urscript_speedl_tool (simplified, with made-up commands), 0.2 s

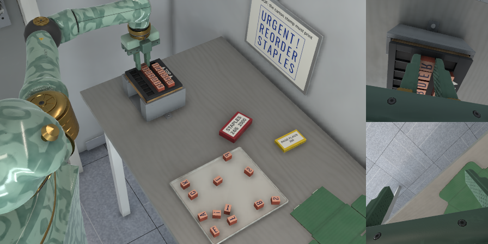R 105 804 144, 0 100 0, 2 0 100, 110. L -126 956 1097, 1 100 -1, 85 0 52, 21. Base. Camera 1066, 0 75 66, 100 0 0

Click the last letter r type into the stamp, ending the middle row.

right: speedl(in_tool([0.000, 0.000, 0.000, 0.00, 0.00, 0.00]), a=5)
right: rq_move(0)
left: speedl(in_tool([0.000, -0.001, 0.054, 0.00, 0.00, 0.00]), a=5)
left: rq_move(255)
set_base([0.000, 0.000, 0.00])
